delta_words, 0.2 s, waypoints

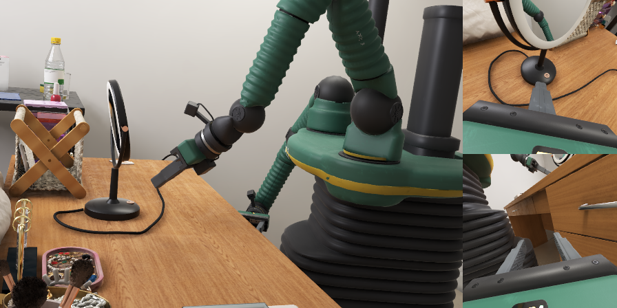R 101 551 1686, -21 1 -98, -98 2 21, 60. L -129 296 1202, -66 67 34, 46 0 89, 0. Base. Camera 1155, 2 18 98, 99 -10 0

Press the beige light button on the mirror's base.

R near 1 tipaway 0 L left 30 down 15 away 25 tipaway 0 open 1 B500501500
